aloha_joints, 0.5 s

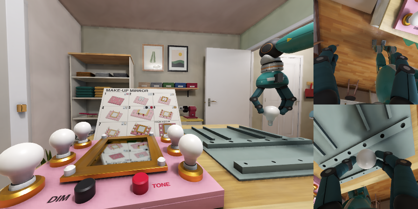R joints 85 110 -64 83 -73 90 -54, 420 -590 145, 0 0 -100, -63 -78 0, 40, tips 0 -29 145, 12 28 146, -12 29 147. L joints 27 121 21 127 -52 90 -40, 320 301 218, 0 0 -100, 0 -100 0, 126, tips 0 75 145, 12 -74 147, -12 -74 147. Torso joints 417. Base. Head -20 2. Camera 186 -31 178, 94 -34 -3, -34 -94 0
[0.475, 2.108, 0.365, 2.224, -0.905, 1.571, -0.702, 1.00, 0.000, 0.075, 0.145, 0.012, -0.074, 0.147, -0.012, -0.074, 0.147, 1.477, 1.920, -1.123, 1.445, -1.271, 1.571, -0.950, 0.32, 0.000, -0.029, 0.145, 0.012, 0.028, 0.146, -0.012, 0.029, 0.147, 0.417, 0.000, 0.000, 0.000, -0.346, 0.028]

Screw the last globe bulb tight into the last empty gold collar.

[0.477, 2.106, 0.365, 2.224, -0.905, 1.571, -0.702, 1.00, 0.000, 0.075, 0.145, 0.012, -0.074, 0.147, -0.012, -0.074, 0.147, 1.513, 1.826, -1.032, 1.663, -1.307, 1.614, -0.990, 0.21, 0.000, -0.018, 0.142, 0.012, 0.021, 0.145, -0.012, 0.019, 0.145, 0.417, 0.000, 0.000, 0.000, -0.346, 0.029]
